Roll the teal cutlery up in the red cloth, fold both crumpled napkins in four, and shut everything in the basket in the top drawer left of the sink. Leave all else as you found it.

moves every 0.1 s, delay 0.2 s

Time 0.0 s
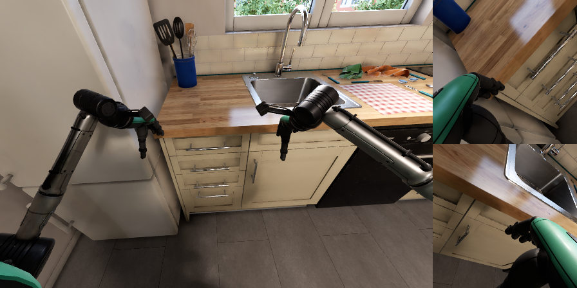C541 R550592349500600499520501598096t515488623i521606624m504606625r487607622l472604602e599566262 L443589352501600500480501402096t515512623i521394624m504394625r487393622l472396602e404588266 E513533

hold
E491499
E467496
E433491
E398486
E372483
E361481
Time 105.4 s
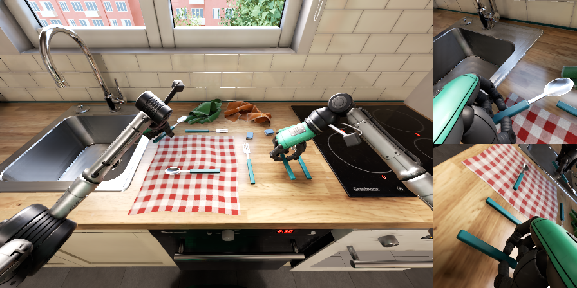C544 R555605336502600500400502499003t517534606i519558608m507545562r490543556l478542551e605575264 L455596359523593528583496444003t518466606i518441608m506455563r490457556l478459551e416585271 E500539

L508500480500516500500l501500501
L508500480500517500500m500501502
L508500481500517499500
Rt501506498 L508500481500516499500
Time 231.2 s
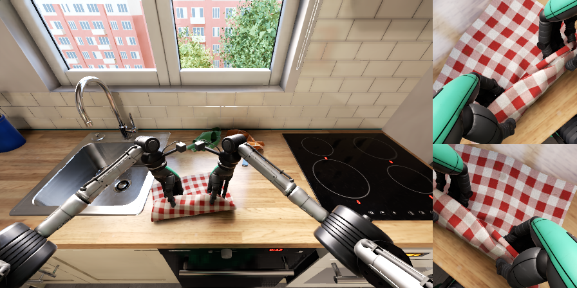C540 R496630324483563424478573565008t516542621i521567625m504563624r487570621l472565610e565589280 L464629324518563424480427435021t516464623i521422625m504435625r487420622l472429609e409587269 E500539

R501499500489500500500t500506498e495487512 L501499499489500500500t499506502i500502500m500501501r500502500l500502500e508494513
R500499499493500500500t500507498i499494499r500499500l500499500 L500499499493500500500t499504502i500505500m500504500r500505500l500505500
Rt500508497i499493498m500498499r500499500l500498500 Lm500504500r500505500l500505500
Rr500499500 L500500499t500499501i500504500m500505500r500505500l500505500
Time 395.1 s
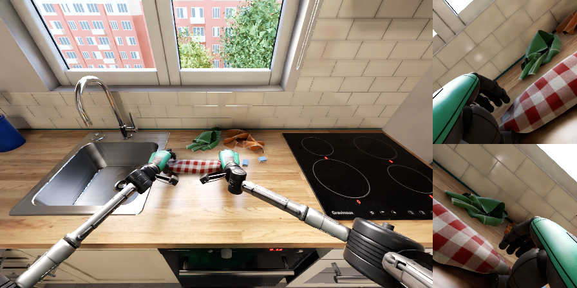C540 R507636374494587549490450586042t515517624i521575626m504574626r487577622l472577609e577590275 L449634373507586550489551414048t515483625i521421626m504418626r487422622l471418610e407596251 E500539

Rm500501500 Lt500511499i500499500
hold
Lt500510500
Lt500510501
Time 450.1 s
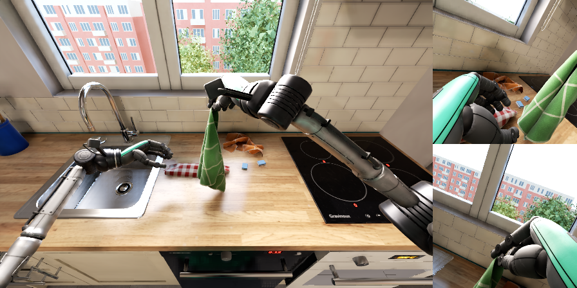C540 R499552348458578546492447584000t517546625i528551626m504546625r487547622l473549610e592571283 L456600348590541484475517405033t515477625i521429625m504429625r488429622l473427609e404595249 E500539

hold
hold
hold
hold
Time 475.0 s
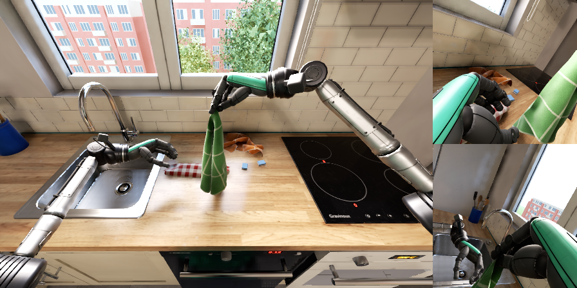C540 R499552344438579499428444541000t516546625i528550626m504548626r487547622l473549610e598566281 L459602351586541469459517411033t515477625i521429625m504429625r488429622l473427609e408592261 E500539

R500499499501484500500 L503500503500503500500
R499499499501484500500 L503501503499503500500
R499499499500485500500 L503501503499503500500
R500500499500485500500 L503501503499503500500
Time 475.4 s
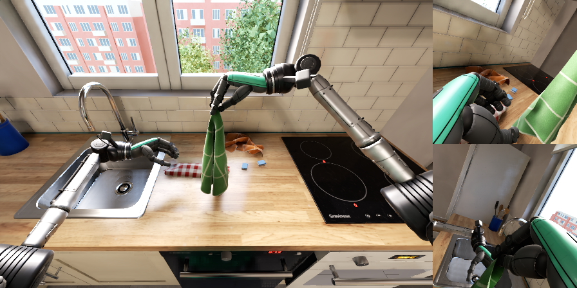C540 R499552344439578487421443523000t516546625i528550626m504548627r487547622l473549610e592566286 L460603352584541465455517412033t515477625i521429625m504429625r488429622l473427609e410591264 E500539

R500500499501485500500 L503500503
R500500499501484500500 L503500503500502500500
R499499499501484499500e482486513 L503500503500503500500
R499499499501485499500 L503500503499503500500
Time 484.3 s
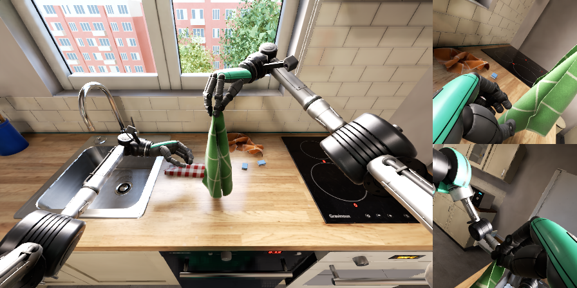C540 R499552341461579452426442465000t516546625i528550625m503549627r487547622l473549610e562548301 L473607350572537442435506424014t516464622i521436625m504433624r488432622l472430609e420586277 E500539

L519506489496506501500
L517506489496504501500t500501500
L514505489498502500500
L511505489499501500500e497506493
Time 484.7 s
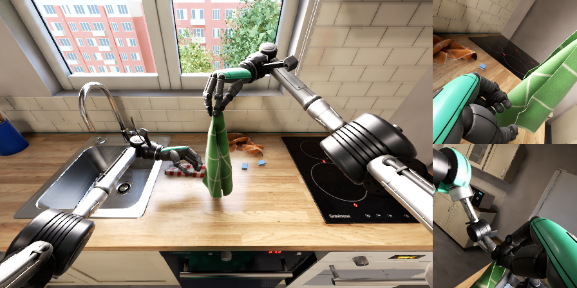C540 R499552341461579452426442465000t515546625i528550625m503549627r487547622l473549610e562548301 L481610345566534433429501430026t515474625i521433626m504432625r488432622l472430609e424587278 E500539

L510505489
L509504490
L509504489
L509504490
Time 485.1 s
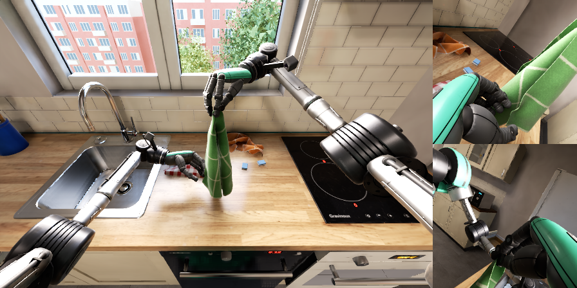C540 R499552341461579452426442465000t515546625i528550625m503549627r487547622l473549610e562548301 L486612340565533432428500431026t515474624i521432626m504432625r488432622l472430609e423589276 E500539

L509505490
L507503492
L505503495
L503501498
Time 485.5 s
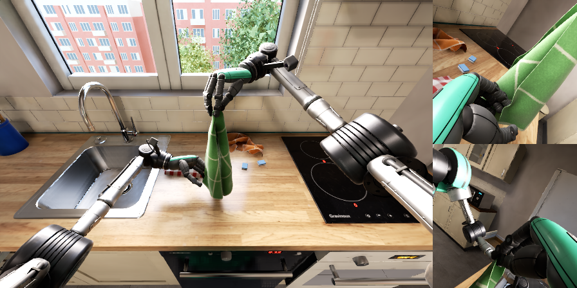C540 R499552341461579452426442465000t516546625i528550625m503549627r487547622l473549610e562548301 L489614336565533432428500431026t515474624i521432626m504432625r488432622l472430609e423592272 E500539

hold
hold
hold
hold
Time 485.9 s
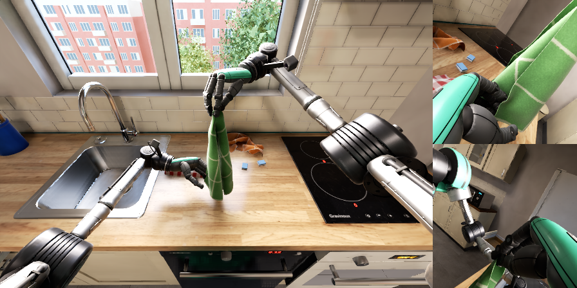C540 R499552341461579452426442465000t515546625i528550625m503549627r487547622l473549610e562548301 L490614335565533432428500431026t515474624i521432626m504432625r488432622l472430609e423593271 E500539

hold
hold
hold
hold
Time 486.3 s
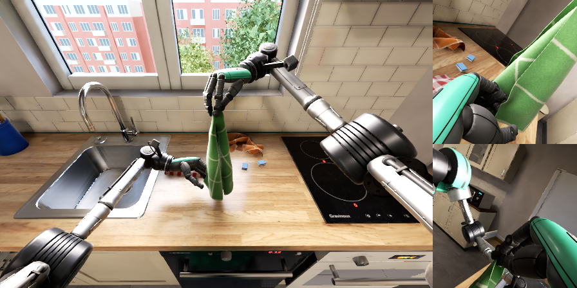C540 R499552341461579452426442465000t515546625i528550625m503549627r487547622l473549610e562548301 L490614336565533432428500431026t515474624i521432626m504432625r488432622l472430609e423593271 E500539

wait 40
Lt500495500i500505500m500504500r500505500l500505500
Lr500506500
Lt500495500i500506500m500505500r500506500l500505500
Lt500496500i500506500m500505500r500506500l500506500
Lt500496500i500506500m500505500r500506500l500506500
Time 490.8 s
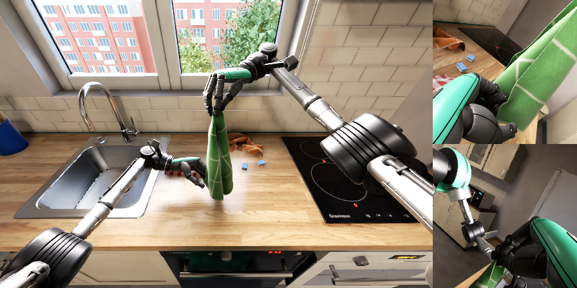C540 R499552341461579452426442465000t515546625i528550625m503549627r487547622l473549610e562548301 L490614336565533432428500431019t515470624i521436626m504435625r488436622l472434609e423593271 E500539

Lt500496500i500506500m500505500r500506499l500506500
Lt500496500i500506500m500505500r500506499l500506500
Lt500495500i500506500m500505500r500506500l500506500
Lt500495500i500507499m500505500l501506500
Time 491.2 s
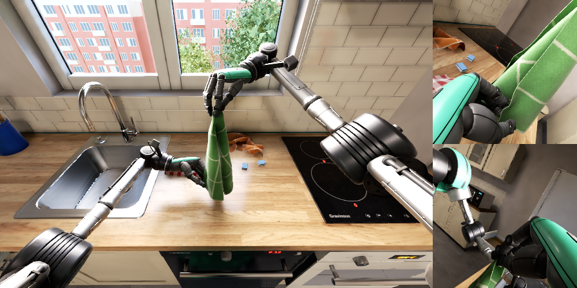C540 R499552341461579452426442465000t515546625i528550625m503549627r487547622l473549610e562548301 L490614336565533432428500431007t515465624i521444626m504442625r488444622l472441609e423593271 E500539

Lt500495500i500507498m500505500r500505500l501506500
Lt500494500m500505500r500505500
Lt500493500m500505500l500503500
Lt501493498i500503499m500501499
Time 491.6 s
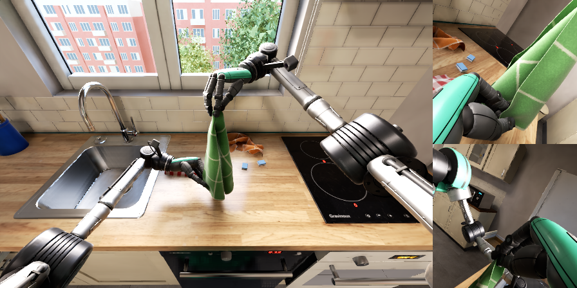C540 R499552341461579452426442465000t515546625i528550625m503549627r487547622l473549610e562548301 L490614336565533432428500431000t514462625i521449626m504448626r488450622l473449610e423593271 E500539

Lt502485494i499508497m501504497
Lt503474490i498515494m501509496
Lt504471489i498517493m501510496
hold
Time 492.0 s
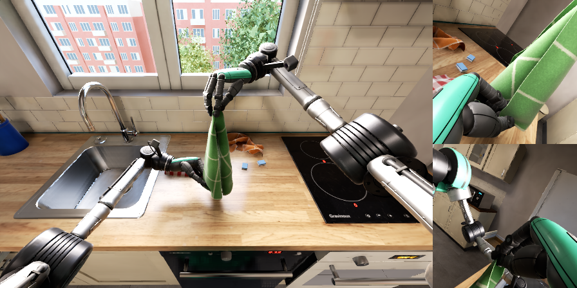C540 R499552341461579452426442465000t515546625i528550625m503549627r487547622l473549610e562548301 L490614336565533432428500431000t514460625i522449626m504449625r488453622l472451610e423593271 E500539

hold
Li501517493
hold
hold
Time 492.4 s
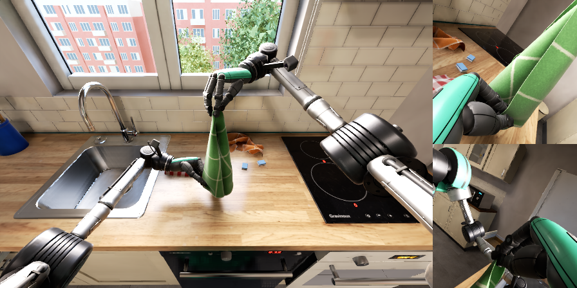C540 R499552341461579452426442465000t515546625i528550625m503549627r487547622l473549610e562548301 L490614336565533432428500431000t513459626i518449626m503449627r488453622l472451610e423593271 E500539

hold
hold
hold
hold
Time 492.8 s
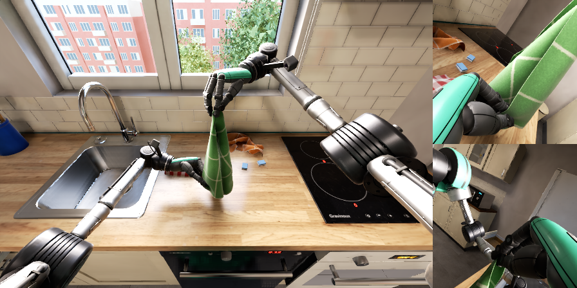C540 R499552341461579452426442465000t515546625i528550625m503549627r487547622l473549610e562548301 L490614336565533432428500431000t513459626i520449626m503449627r488453622l472451610e423593271 E500539

hold
hold
hold
hold
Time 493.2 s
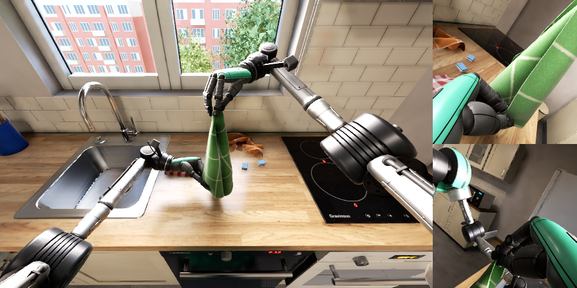C540 R499552341461579452426442465000t515546625i528550625m503549627r487547622l473549610e562548301 L490614336565533432428500431000t513459626i520449626m503449627r488453622l472451610e423593271 E500539

hold
hold
hold
hold
hold
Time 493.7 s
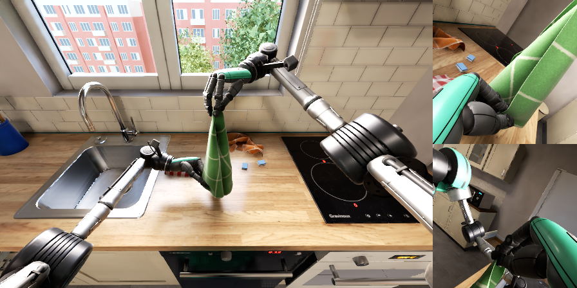C540 R499552341461579452426442465000t515546625i528550625m503549627r487547622l473549610e562548301 L490614336565533432428500431000t513459626i520449626m503449627r488453622l472451610e423593271 E500539

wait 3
R501500500501501500500 L497498500501499500500
R501500501501502500500 L493496501503498501500
R502500502501504500500 L487493502505497502500
R502500502501506501500 L483490503506496503500
R503501503502508501500 L478487504508494504500
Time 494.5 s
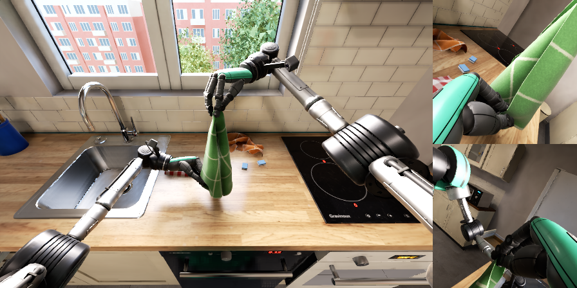C540 R499552341460579454425443466000t516546625i528550625m503549627r487547622l473549610e563548301 L489614336566536434429501430000t513459626i520449626m503449627r488453622l472451610e422593270 E500539

R503502504502509501500 L475486505509493505500
R503502505502509501500 L474485505510492505500
R503503505502509501500 L475484505509492505500
R504504505502509501500 L476484506509492505500
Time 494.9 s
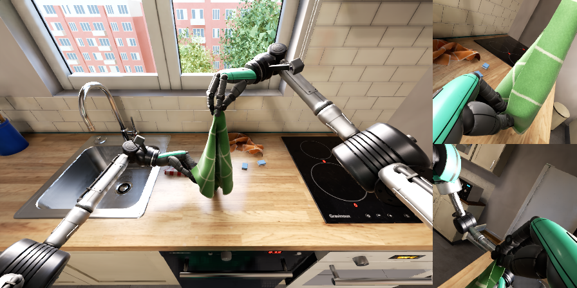C540 R500553343455580461422443473000t516546625i528550626m504549627r487547622l473549610e569552299 L479609338569547444435505424000t513459626i520449626m503449627r488453622l472451610e415593266 E500539

R505506505502509502500 L479483507509492506500
R505506505502509502500 L481482507509492506500
R506507505503509502500 L482481507508492506500
R506507505503509501500 L482482507508492507500
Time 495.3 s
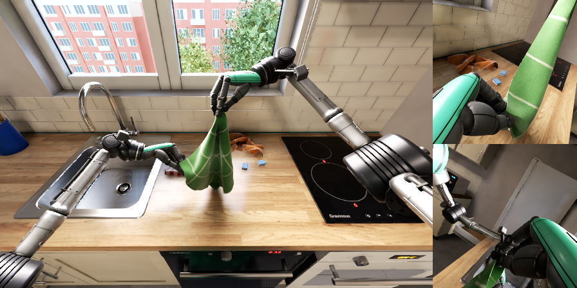C540 R502554345450580468421442480000t516546625i528550626m504549627r487547622l473549610e575556297 L471604341570557458443510419000t513459626i520449626m503449626r488453622l472451610e407591261 E500539

R506508505502509501500 L482482507509491507500
R505507505502509502500e516507491 L482482507509491507500
R506508505503509502500 L483482507508492507500
R505509504503508501500 L485482506507492507500
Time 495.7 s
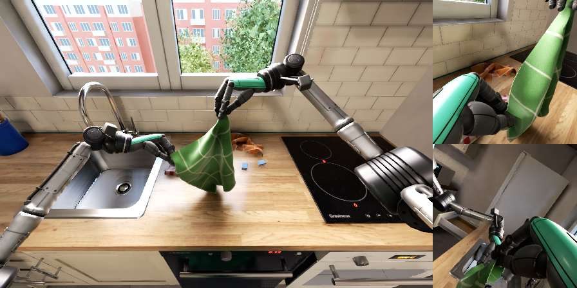C540 R504558348444580478420441490000t516546625i528550626m504549627r487547622l473549610e581560294 L463596345568570476453516413000t513459626i520449626m503449626r488453622l472451610e401588257 E500539

R505510504502509501500 L486483506507491508500
R504511504502509501500 L488483506507491509500
R504512504502510501500 L490484506506491509500
R503513503503509501500 L492484506505491509500
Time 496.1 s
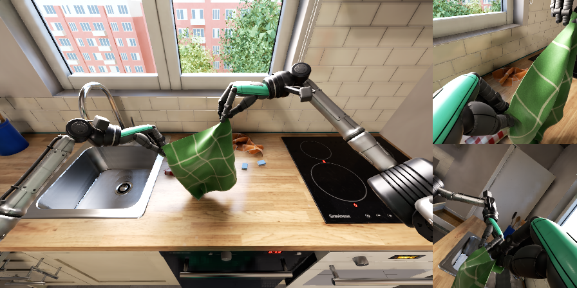C540 R506562351441580489420440498000t516546625i528550626m504549627r487547622l473549610e587563290 L456589348561578491462520410000t513459626i520449626m503450626r488453622l472451610e395585254 E500539

R504514503503510501500 L493485506505491509500
R503513503503510500500 L494485506504491510500
R504513504502510500500 L493485505504491510500
R503513503502509500500 L493484505505491510500
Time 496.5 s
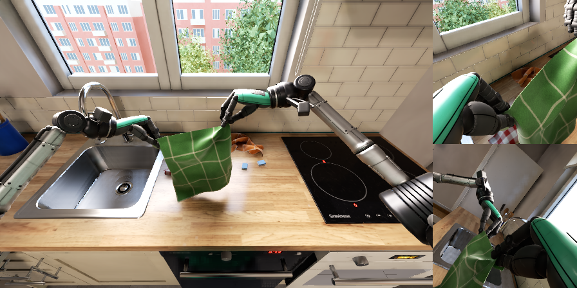C540 R507568353439579500421439507000t516546625i528550626m504549627r487547622l473549610e592568285 L452583351551586505471522407000t513460626i520449626m503450626r488453622l472451610e392581254 E500539

R503514503502509501500 L493485505505491510500
R502513503502509501500 L494487505504492509500
R502511503502508500500 L495489505503493507500
R502507502502506500500 L496492504503495505500
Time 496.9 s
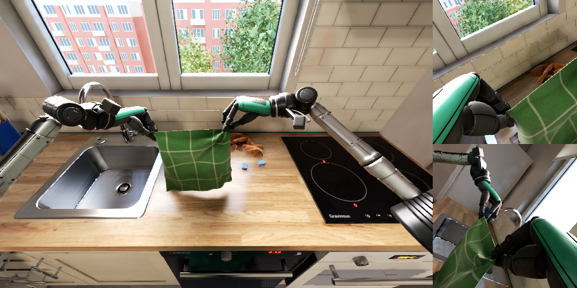C540 R508573355440579510422439515000t516547625i528550626m504549627r487547622l473549610e596571280 L449577354537591516479525405000t513460626i520449626m503450626r488453622l472451610e389577255 E500539

R502505501 L498495502502497504500
hold
R500500500500501500500 L499498500
R500500500
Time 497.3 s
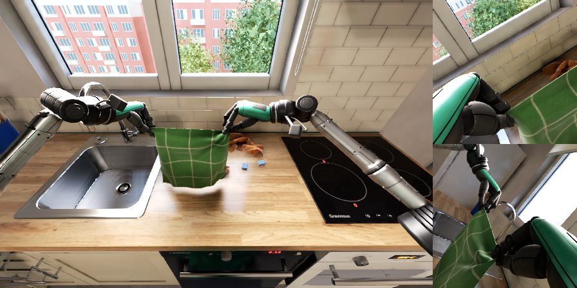C540 R509576355440579515424438519000t516547624i528551626m503549627r487547622l473549610e598573277 L448575355530593521484526405000t513460626i520449626m503450626r488453622l472451610e389575257 E500539

hold
hold
hold
hold
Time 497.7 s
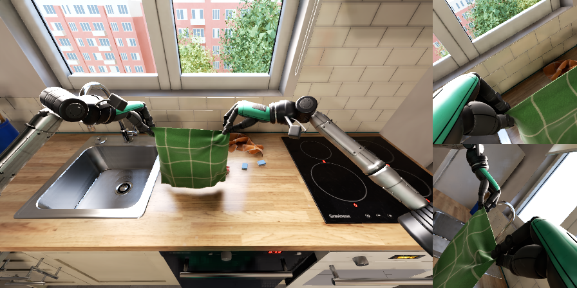C540 R509576356440579516424438520000t516547624i528551626m503549627r487547622l473549610e598573277 L447575355529593521484526405000t513460626i520449626m503450626r488453622l472451610e389575257 E500539

hold
hold
hold
hold
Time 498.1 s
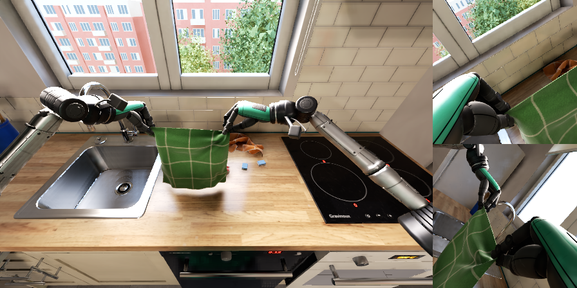C540 R509576356440579516424438520000t516547624i528551626m503549627r487547622l473549610e598573277 L447575355529593521484526405000t513460626i520449626m503450626r488453622l472451610e389575257 E500539

hold
hold
hold
hold
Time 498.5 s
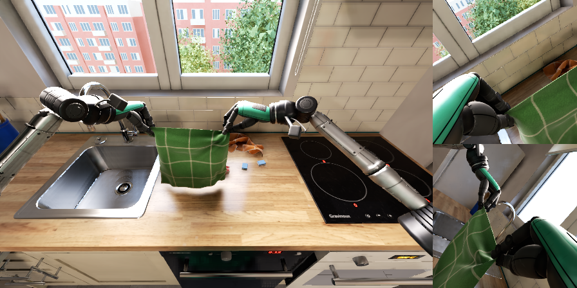C540 R509576356440579516424438520000t516547624i528551626m503549627r487547622l473549610e598573277 L447575355529593521484526405000t513460626i520449626m503450626r488453622l472451610e389575257 E500539

hold
hold
hold
hold
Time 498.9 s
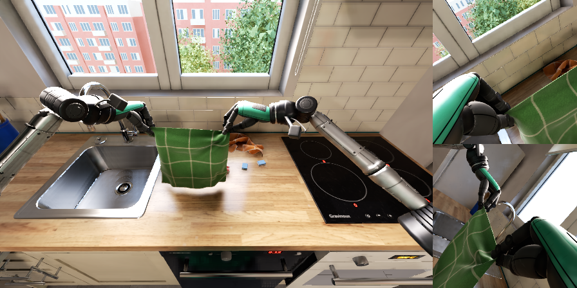C540 R509576356440579516424438520000t516547624i528551626m503549627r487547622l473549610e598573277 L447575355529593521484526405000t513460626i520449626m503450626r488453622l472451610e389575257 E500539

hold
R500500503 L500501503500499501500
R500502507 L500502507500499502500
R499504513 L501504513500499503500
R499506517 L502507517501499504500
R499509516e491498509 L502510515501499504500
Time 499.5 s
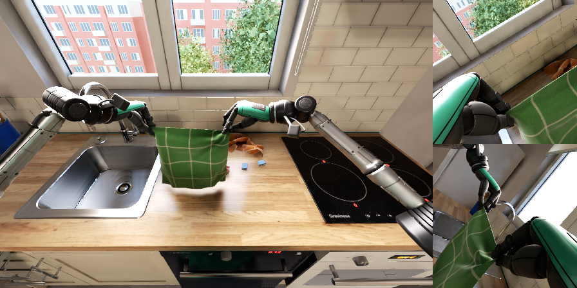C540 R509576357440579516424438520000t516547624i528551626m503549627r487547622l473549610e597574278 L447575356528594521484526405000t513460626i520449626m503450626r488453622l472451610e390575259 E500539

R500513510 L501513509502499504500
R500516501 L501517500503499502500
R500518492 L501519491504499500500
R500520487 L500520486
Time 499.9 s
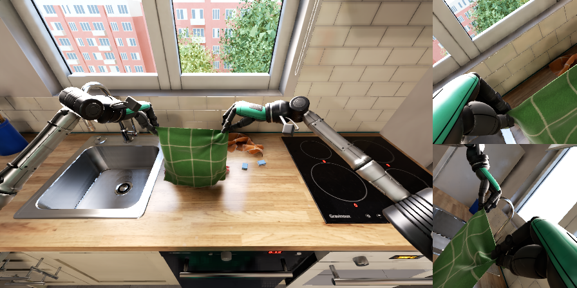C540 R508580362440579515424438520000t516547624i528551626m504549627r487547622l473549610e593573280 L448579362522595522484526405000t513460626i520449626m503450626r488453622l472451610e393576262 E500539

R500519484 L500519484503500500500e490502478
R500518483 L500519483
R500517482 L500518481501500500500
R500517481 L500517480501500499500
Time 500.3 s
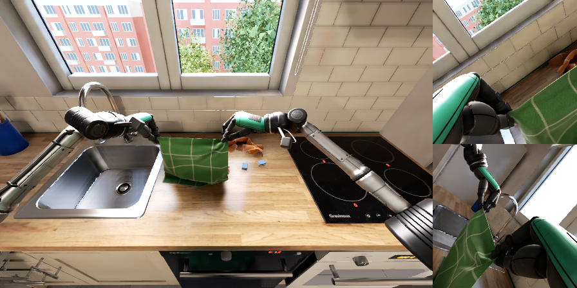C540 R508588359440579516424438520000t516547624i528551626m504549627r487547622l473549610e595577277 L448587358522594527485530406000t513460626i520449626m503450626r488453622l472451610e390579255 E500539

R500516480 L500516480
R500516480 L500516480501500500500
R500516480 L500516480
R500517481 L500516480
